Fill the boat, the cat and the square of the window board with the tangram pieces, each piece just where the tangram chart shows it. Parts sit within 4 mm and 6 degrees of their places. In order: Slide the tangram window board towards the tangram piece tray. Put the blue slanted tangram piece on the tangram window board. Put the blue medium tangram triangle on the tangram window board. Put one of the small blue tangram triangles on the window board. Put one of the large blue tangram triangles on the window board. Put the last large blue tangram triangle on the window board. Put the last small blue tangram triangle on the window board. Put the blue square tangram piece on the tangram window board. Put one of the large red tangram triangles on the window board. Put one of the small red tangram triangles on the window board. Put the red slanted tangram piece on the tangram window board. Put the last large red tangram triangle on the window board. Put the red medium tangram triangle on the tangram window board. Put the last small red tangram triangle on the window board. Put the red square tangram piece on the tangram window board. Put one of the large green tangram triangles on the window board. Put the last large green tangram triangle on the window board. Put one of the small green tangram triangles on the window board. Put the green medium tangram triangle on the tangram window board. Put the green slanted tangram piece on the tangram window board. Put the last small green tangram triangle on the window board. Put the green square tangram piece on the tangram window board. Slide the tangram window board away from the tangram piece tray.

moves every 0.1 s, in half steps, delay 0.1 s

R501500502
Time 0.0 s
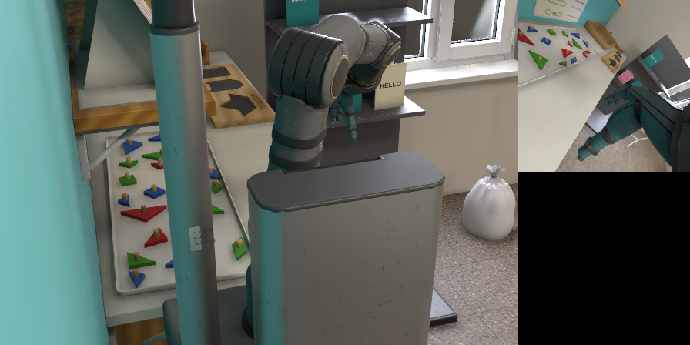C527 R539627553500600500474500596080t513490603i518589604m503590605e516568459

B500498500
B500492500
R501500502 B500484500
B499475500
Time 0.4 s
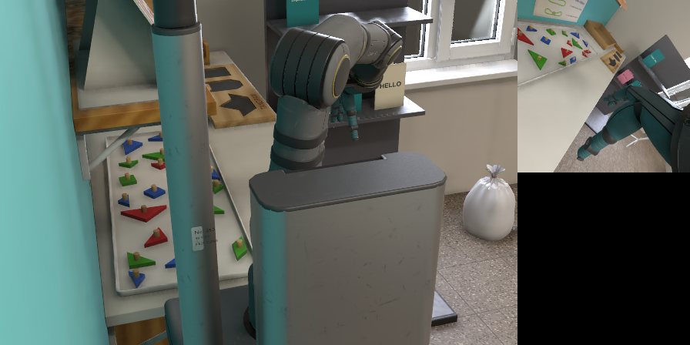C527 R541627553500600500474500596080t513490603i518589604m503590605e517568459

B499467500
B499460501
B499453501
B498446501
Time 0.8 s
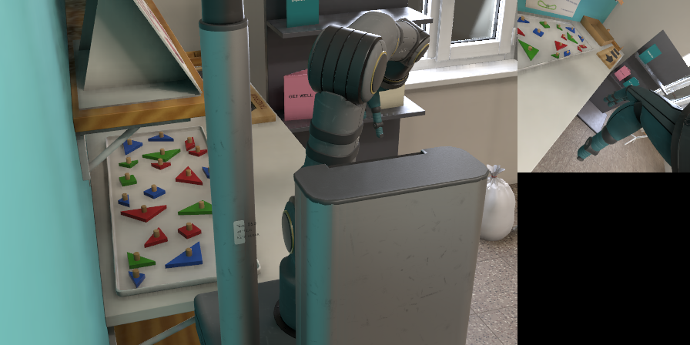C527 R554627557500600500473500596080t513490603i518589604m503590605e529568462

B498440500
B498435500
B499431501
B499427501
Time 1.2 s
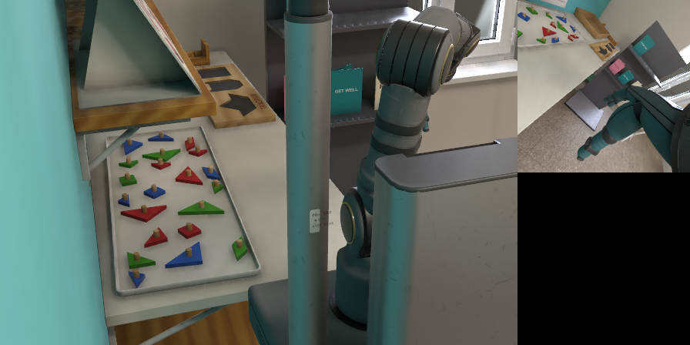C527 R578627563500600500473500596080t513490603i518589604m503590605e552568468

B498424501
B498423500
B498423501
B498424501
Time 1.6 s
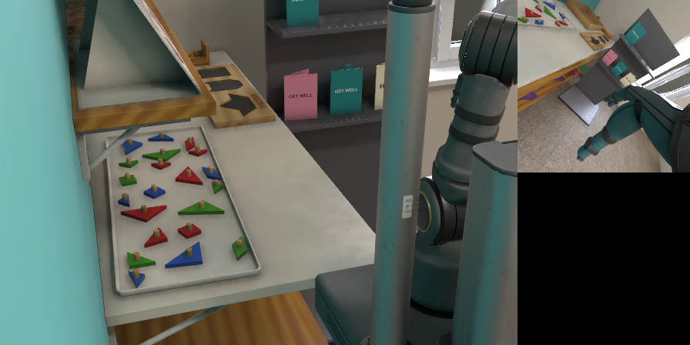C527 R611627571500600500473500596080t513490603i518589604m503590605e588568477

B498425501
B498427500
B498430500
B498434501
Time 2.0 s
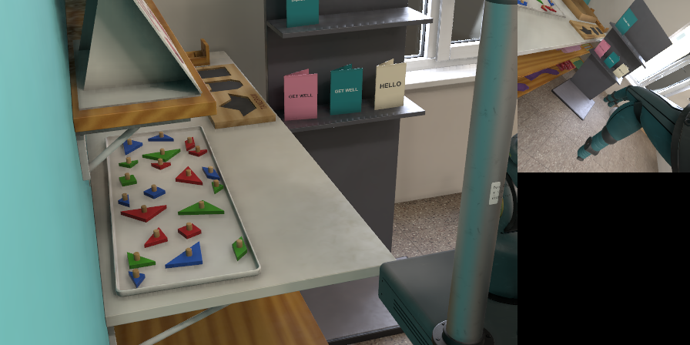C527 R640627578500600500473500596080t513490603i518589604m503590605e617568484

B499439501
B499445501
B499452500
B499459500
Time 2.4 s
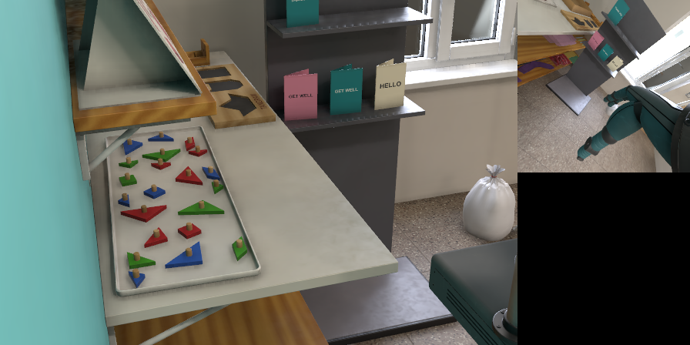C527 R662627584500600500473500596080t513490603i518589604m503590605e639568490

B499466500
B499474501
B499483500
B500492500
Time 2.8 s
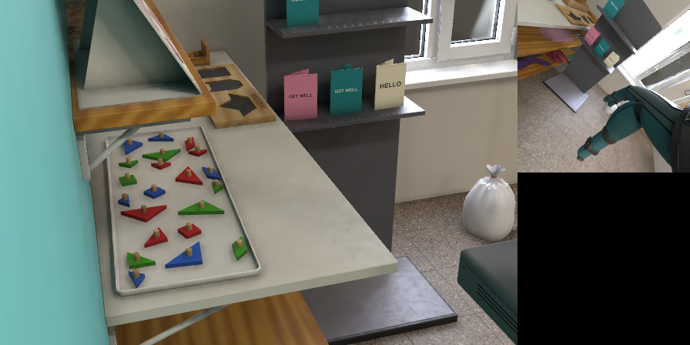C527 R672627587500600500473500596080t513490603i518589604m503590605e648568492

hold
hold
hold
hold
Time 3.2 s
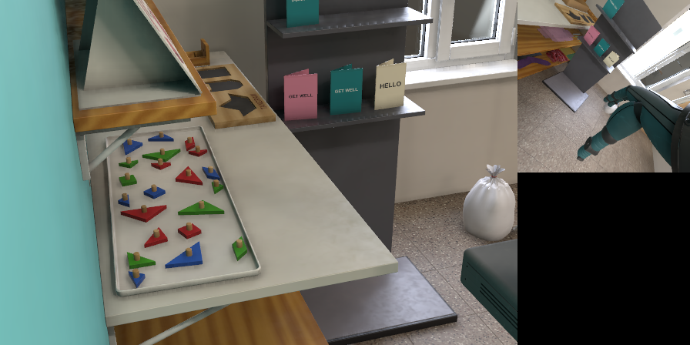C527 R673627587500600500473500596080t513490603i518589604m503590605e650568493

B500500501
B503498504
B506495511
B511491518
B515488526
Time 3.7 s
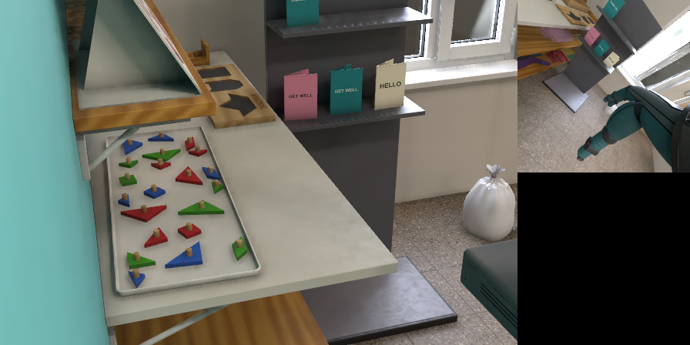C527 R672627588500600500472500596080t513490603i518589604m503590605e651568494

B520485533
B524482540
B528479546
B532477553
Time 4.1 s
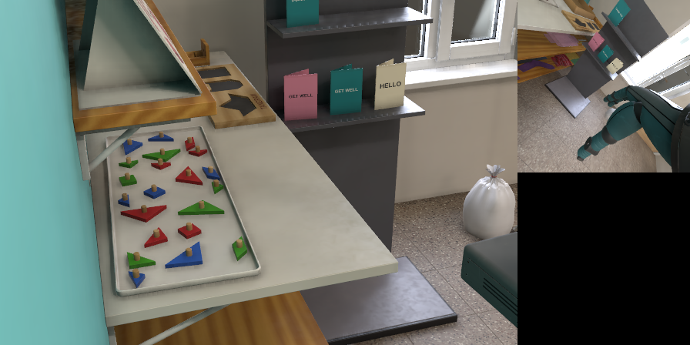C527 R665627601500600500462500592080t513490603i518589604m503590605e654568507

B536475559
B540472564
B543470569
B545468574
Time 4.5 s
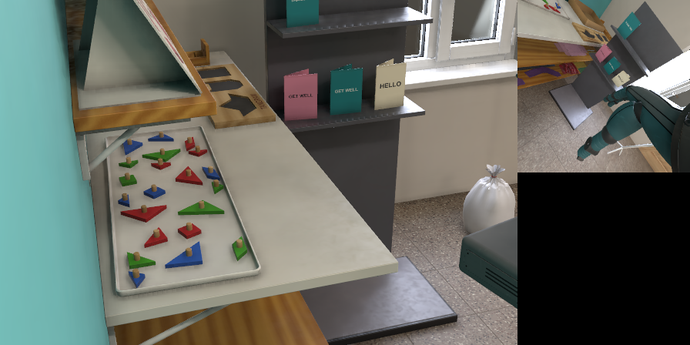C527 R653627617500600500449500586080t513490603i518589604m503590605e656568520

B548467578
B551466582
B553465585
B554463588
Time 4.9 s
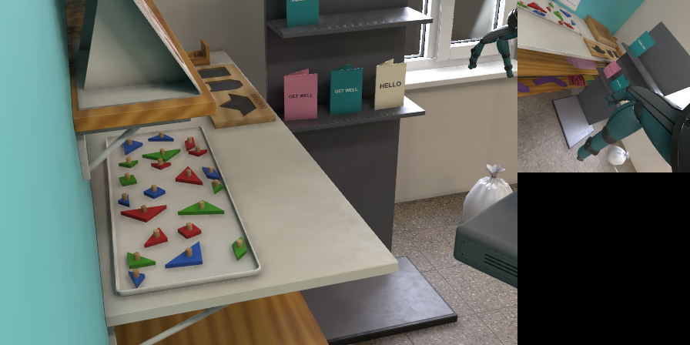C527 R631627637500600500432500573080t513490603i518589604m503590605e654568543

B555462589
B556462591
B557462591
B557462592
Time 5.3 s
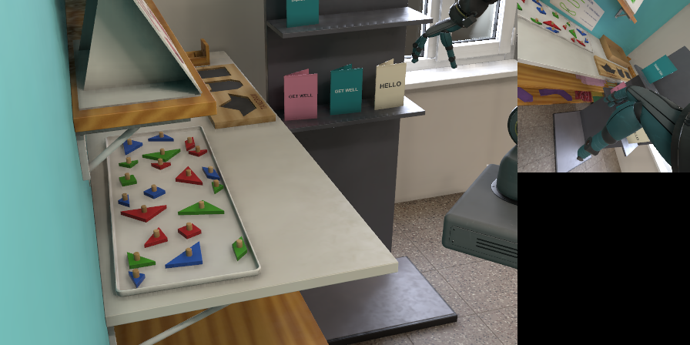C527 R597627656500600500414500551080t513490603i518589604m503590605e644568575

B557462591
B556463590
B555463588
B553464586
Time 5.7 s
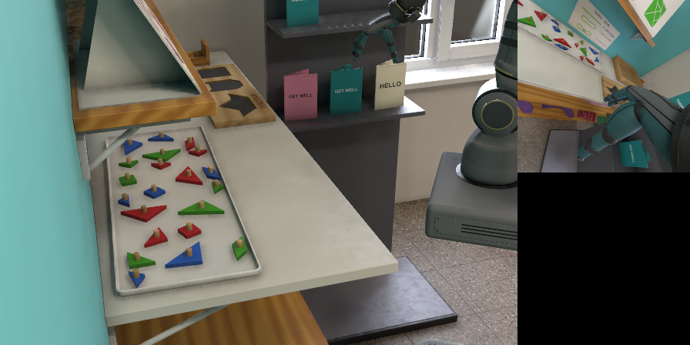C527 R567627664500600500405500531080t513490603i518589604m503590605e633568593

B551465583
B549467579
B546468575
B544470571
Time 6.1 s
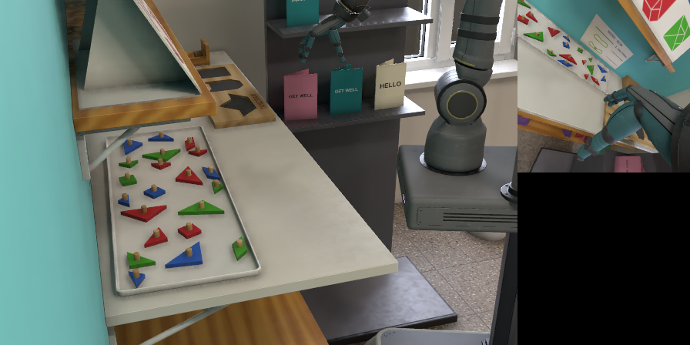C527 R535627664500600500400500508080t513490603i518589604m503590605e615568610

B540471566
B537474561
B533476555
B530479548
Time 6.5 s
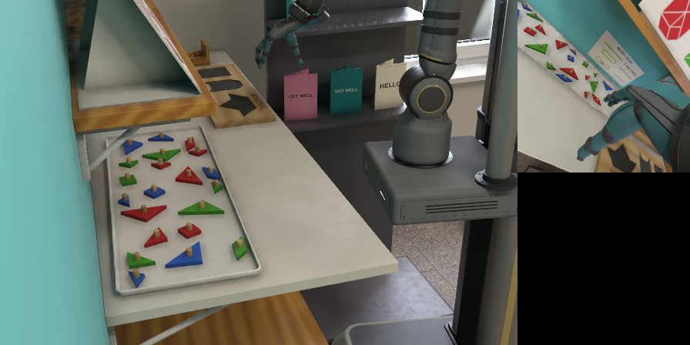C527 R509627659500600500401500489080t513490603i518589604m503590605e598568621

B525481542
B521484535
B517487528
B513491521
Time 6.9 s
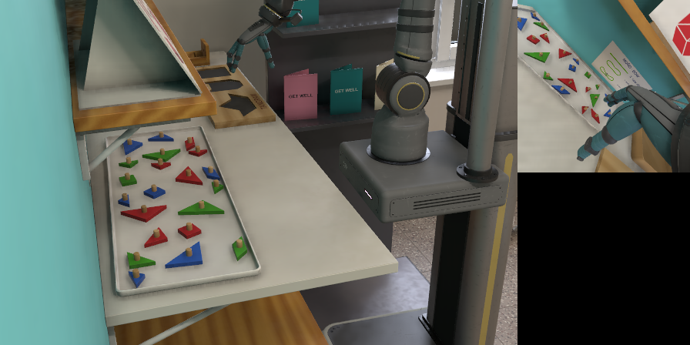C527 R493627653500600500403500477080t513490603i518589604m503590605e586568627

B508494514
hold
hold
hold
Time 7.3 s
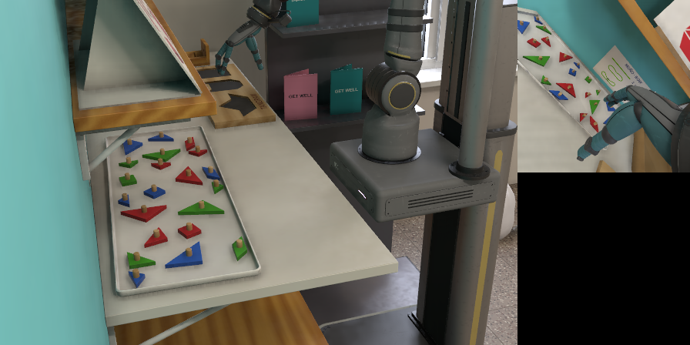C527 R487627650500600500404500472080t513490603i518589604m503590605e582568628

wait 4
Ri501500500m501500500
Ri502500500m502500500
hold
hold
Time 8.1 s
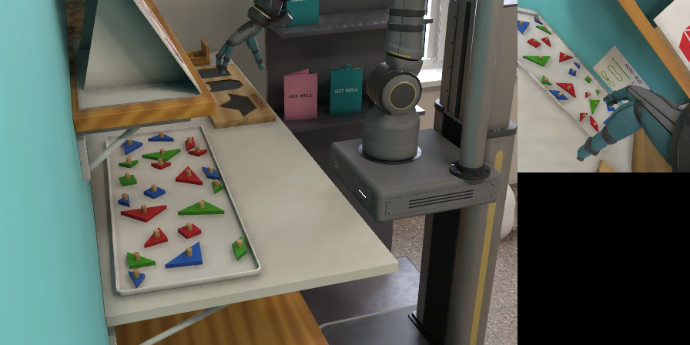C527 R488627650500600500404500472080t513490603i520589604m505590605e582568628

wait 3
R499506507500510500500t500504501i500492501m500495500
R497512517500524500500t500510501m500489500
R499524534499546503500t500509501m500488500
R498534550499566503500i500495500m500495500
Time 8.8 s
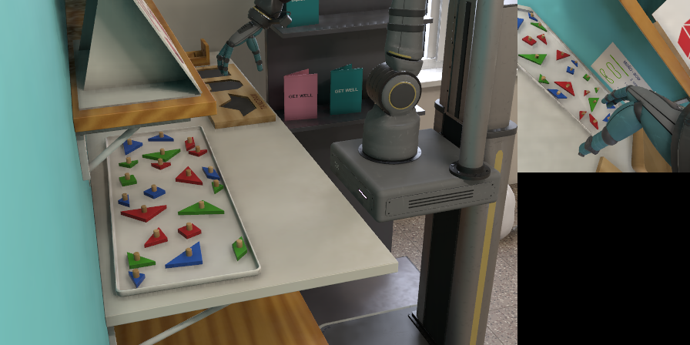C527 R488628652500600500402500479073t513496605i520581605m505582605e582568628

R497544563500584504500t500504500i500496500m500496500
R497550572502594504500t500510501i500495501m500495500
R497552572502594504500t500501500i500498500m500498500
R497552572503590505500t500508500i500496500m500496500
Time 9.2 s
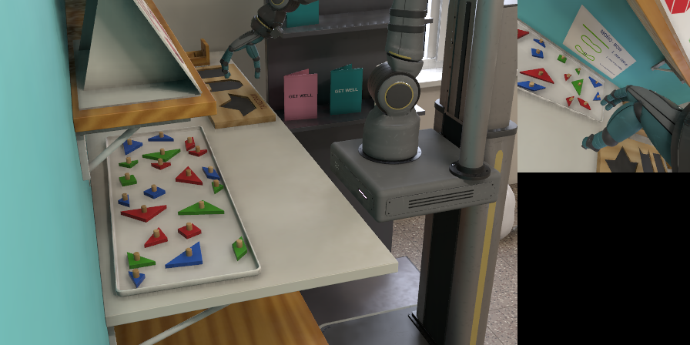C527 R487636663499600500404499527058t513505605i520576606m505575605e582567625

R496550571503584505500t500497499i500500499m500501500
R496550571504580505500
R496550571504576503500m500502500
R495550571504574503500t500498500
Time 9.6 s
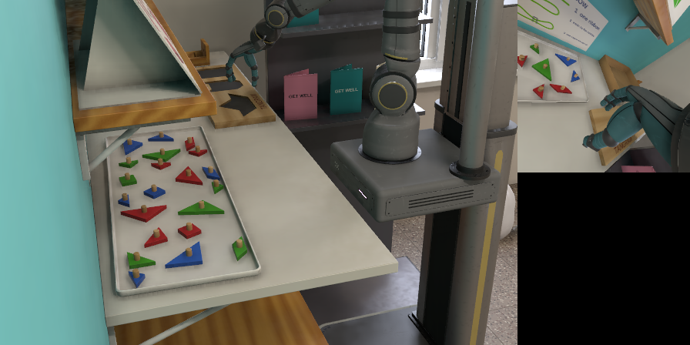C527 R487643672497600502421497561060t513503604i520576605m505576605e576567624

R496552575504570503500
R495554578506568504500
R497558581506564504500
R496560584506560504500
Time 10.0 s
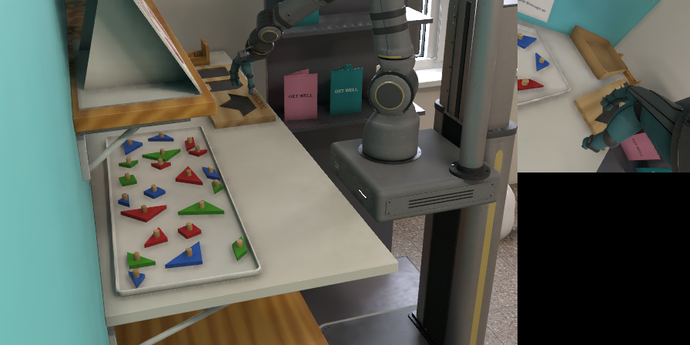C527 R487652685497600505452494588062t513502604i520576605m505576605e563569627

R497564586505556502500
R496568584507550501500
R498574579506544499500
R499576572506538499500
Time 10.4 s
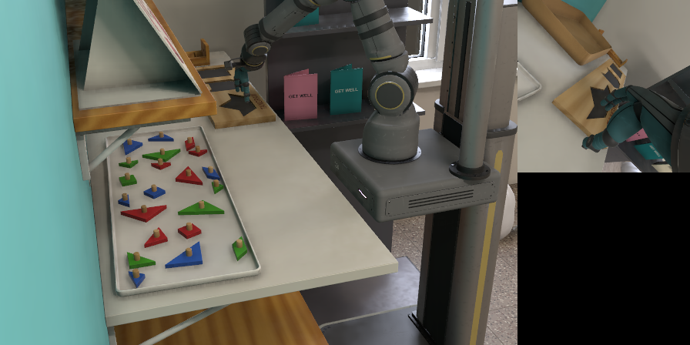C527 R486662698498600508478492597062t513502604i520576605m505576605e549573632

R499570558504530500500
R499560543504522500500
R498542528
R499526516503506501500
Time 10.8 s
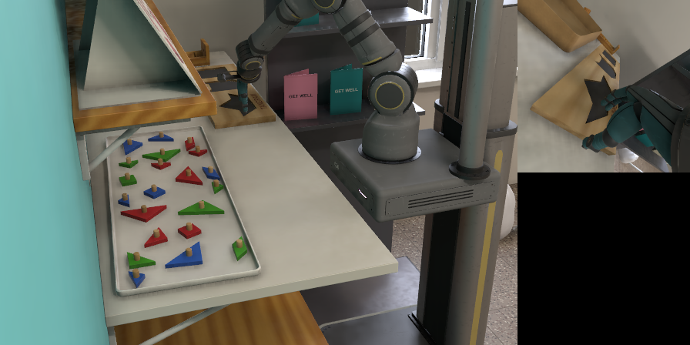C527 R486671705500600510491490599062t513502604i520576605m505576605e541579635

hold
hold
R500502500
hold
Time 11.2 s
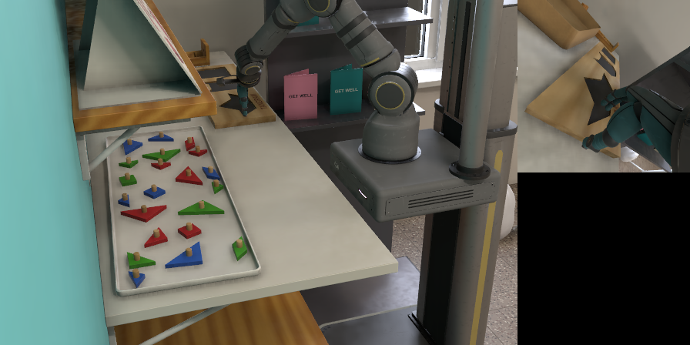C527 R486674706499599511493489599062t513502604i520576605m505576605e538581636

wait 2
R502506499500502500500
R506514499
R506524499
R506530499500502500500
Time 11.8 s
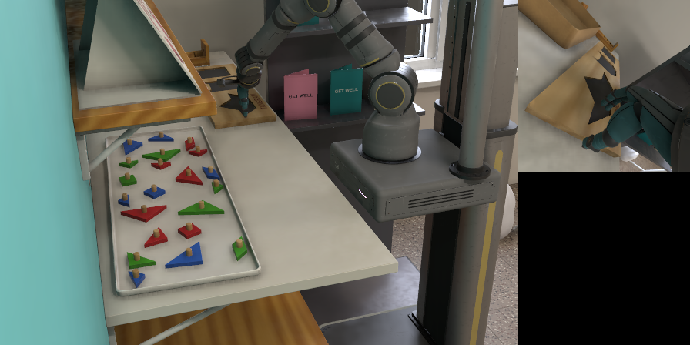C527 R487675706499599511494489599062t513502604i520576605m505576605e537581636

R502530499
R499526498
R499518498
hold
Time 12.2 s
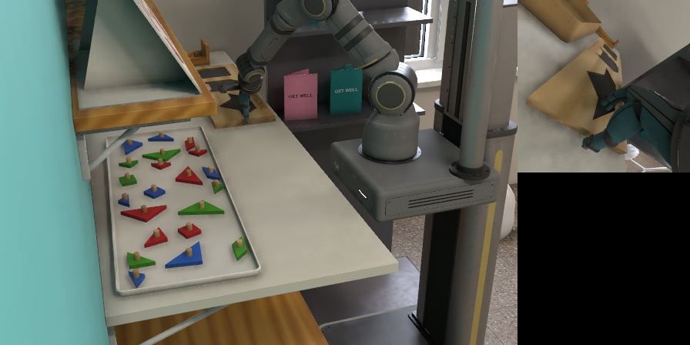C527 R487679706499599510495489599062t513502604i520576605m505576605e535583636

R500504500
hold
hold
Rt500505500i500494500m500495500
hold
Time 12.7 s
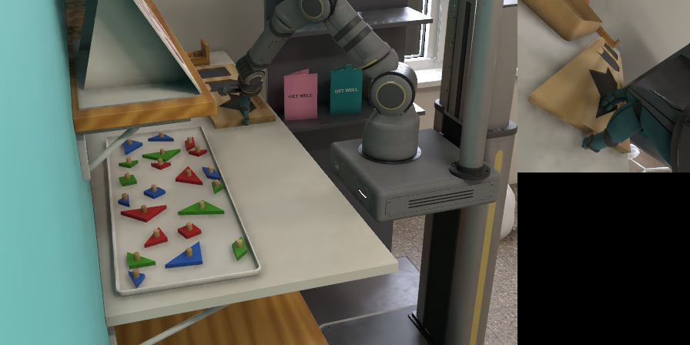C527 R487680706499599511495489599062t513502604i520576605m505576605e534583636

Rt500505500i500494500
Rt500505500i500494500m500495500
Rt500505500i500494500m500495500
hold
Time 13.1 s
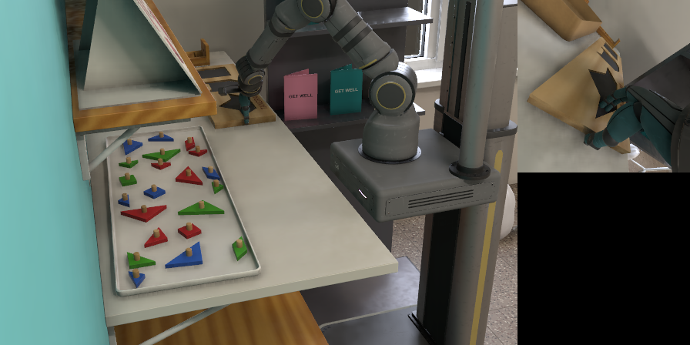C527 R487680706499599511495489599052t513507604i520569605m505574605e534583636

Rt500504500i500496500m500495500
Rt500504500i500495500m500495500
Rt500499500
Ri500496500m500495500
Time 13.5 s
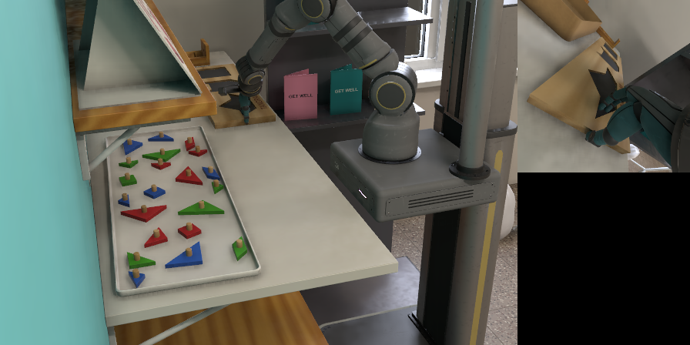C527 R487680706499599511495489599043t513511605i520562605m505572605e534583636

Ri500496500m500495500
Ri500496500
Ri500496500m500495500
Ri500496500m500495500
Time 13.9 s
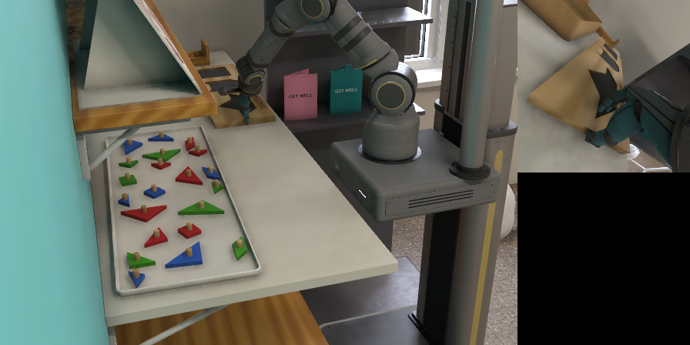C527 R487680706499599511495489599042t513510605i520558605m506571606e534583636

Ri500496500
Ri500496500m500495499
Ri500496500m500494499
Ri500495500
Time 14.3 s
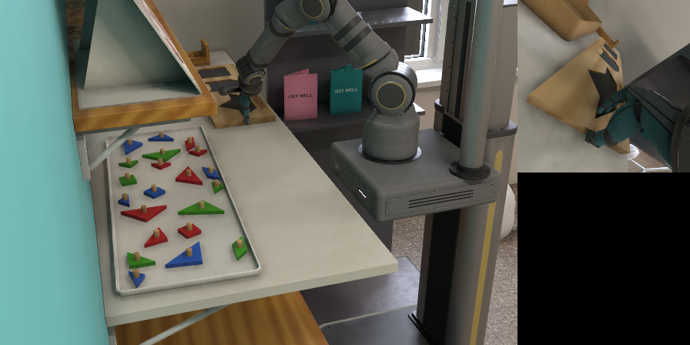C527 R487680706499599511495489599040t513510605i520554605m506570606e534583636

Rm500495500
Ri500493499m500501500
Ri500492499
hold
Ri500492499
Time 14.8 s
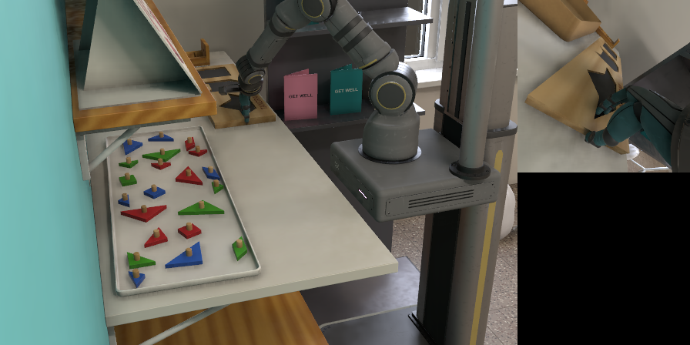C527 R488679707499599511495489599038t513509605i521553606m506567605e535583636

Ri499490499
hold
Rt500506500i499494498m500498500
Rt500512499i498491496m499495499
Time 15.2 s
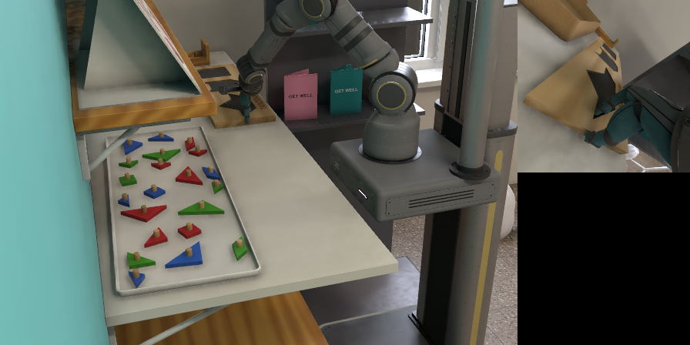C527 R488679707499599511495489599037t513509605i521550608m506567605e535583636

Rt501517498i497488495m499493499
hold
Rt502516498i498488496m500494499
hold
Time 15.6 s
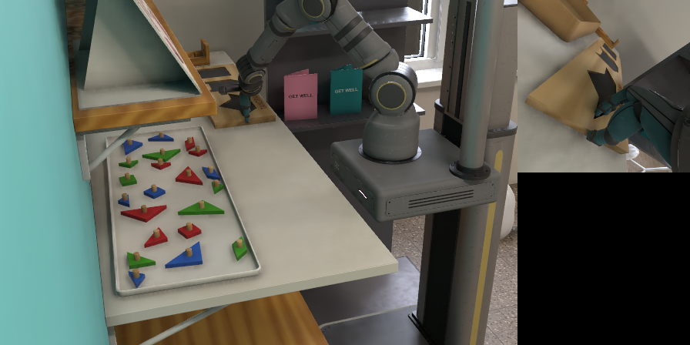C527 R487679706499599511495489599031t512513604i520549606m505564605e535583636

R497508499497500499500
Ri499493498m499494499
hold
hold
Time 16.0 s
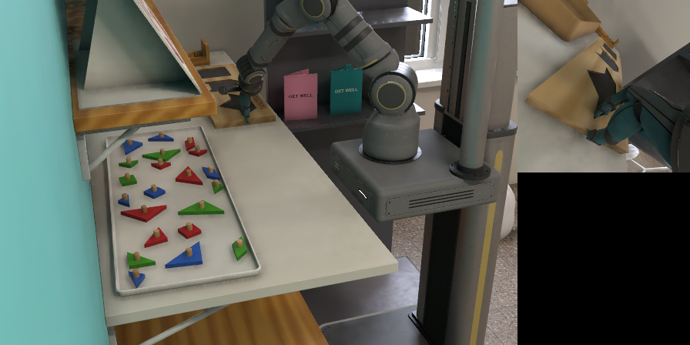C527 R488679706499599511495489599029t512513605i520546606m506564605e535583636

R498506496
R498506492
R499504489
R501504484
R502504481
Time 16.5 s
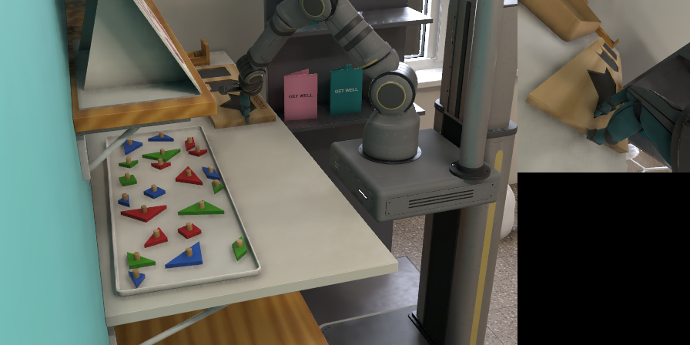C527 R488679706499599511495489599029t512514605i521547606m506565605e535583636

R503504479t501515497i498489497m499490498
hold
R501506484t501510498i497487496
R500506487
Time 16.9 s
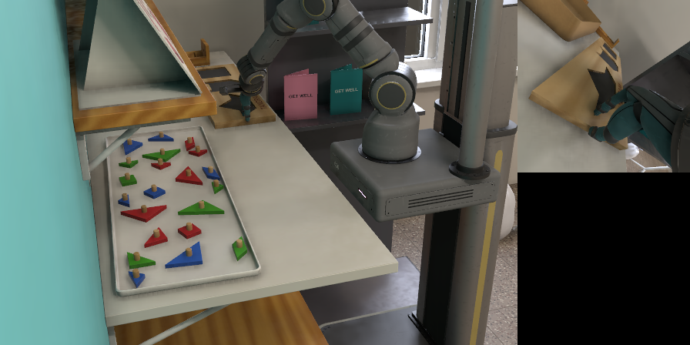C527 R488679705499599511495489599027t513519604i522549607m508569606e535582634

hold
hold
R503506483
R504506476
R508504461
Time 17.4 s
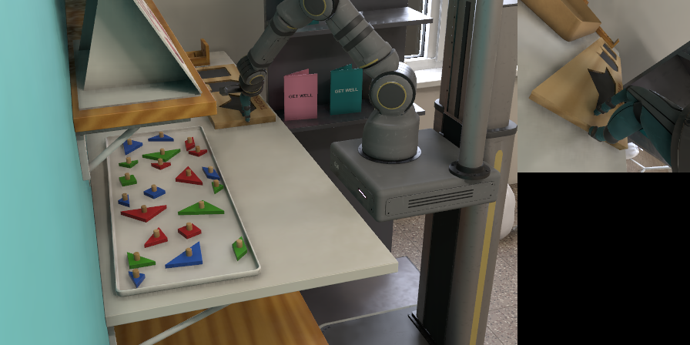C527 R488679704499599511495489599027t513519604i522549607m508569606e536582634

R511504446
R518504427
R521506414
R526506398
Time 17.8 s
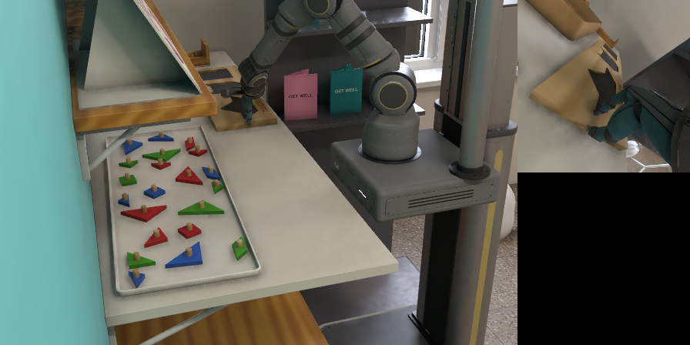C527 R490679697499599511495489599027t513519604i521548607m508568606e538579630

R529506386t502510498m497487497
R532506378
R532506373
R532506373
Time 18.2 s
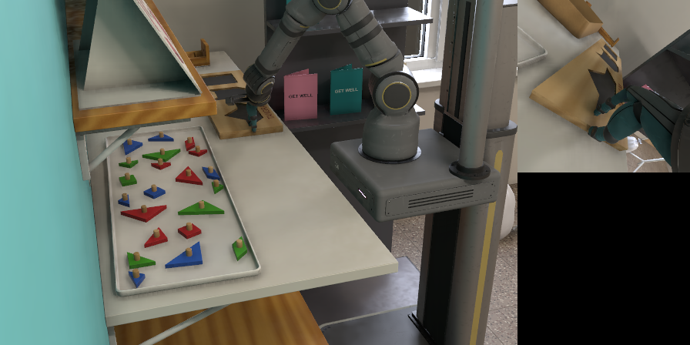C527 R494679681499599511495489599027t513519604i521549607m507568606e544575623

R534506373
R534504373
R534504373
R532504373
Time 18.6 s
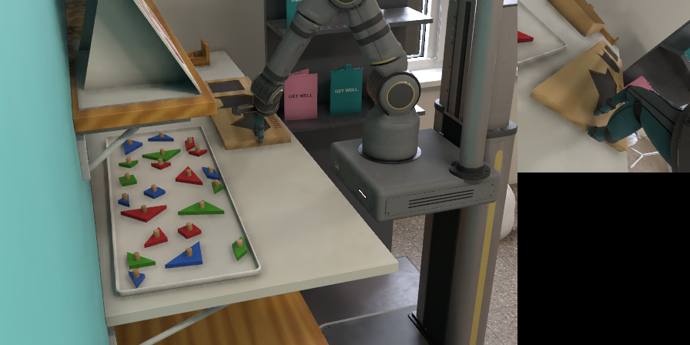C527 R499679663499599511495489599027t513518604i521548607m507568606e550572619

R533506375
R533506375
R535504374
R534504373
